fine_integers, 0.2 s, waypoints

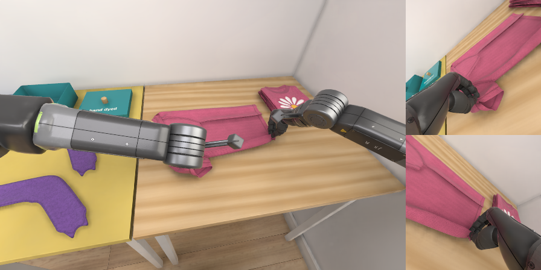R 537 -351 29, 0 0 -100, 100 0 0, 0, tips 13 46 121, 17 58 125, 4 55 125, -12 50 122, -28 52 109. L 462 -44 45, -1 0 -100, -100 0 1, 0, tips 14 -49 121, 23 -54 125, 4 -54 124, -12 -50 122, -28 -52 109. Base. Camera 164 -18 478, 67 -14 -73, -18 -98 3
53656,-35056,2905,-22247,-22156,34,0,1318,4594,12144,1716,5777,12541,391,5475,12485,-1227,5024,12179,-2800,5203,10918,46195,-4445,4502,22173,-22229,-109,0,1421,-4890,12076,2336,-5398,12476,368,-5426,12448,-1233,-5022,12196,-2798,-5192,10900,0,0,0

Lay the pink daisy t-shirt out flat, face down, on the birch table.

53762,-35047,3053,-22247,-22157,46,0,1900,7038,10808,1940,3720,11641,477,4573,12047,-1228,5017,12180,-2792,5199,10919,46518,-4374,4988,22168,-22233,-113,0,1932,-7188,10761,1990,-3805,11744,445,-4593,12035,-1233,-5086,12195,-2792,-5187,10901,0,-4,-3
